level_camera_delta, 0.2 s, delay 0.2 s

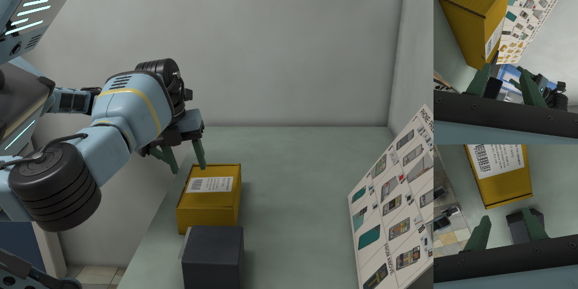R -87 391 773, 19 98 9, 97 -18 -14, 54. L -162 438 974, 69 16 -70, 21 -98 -2, 50. Base. Camera 577, -3 41 91, 100 6 0

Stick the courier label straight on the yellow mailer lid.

R496492484500500501500 L500500500500500500500 B500500500
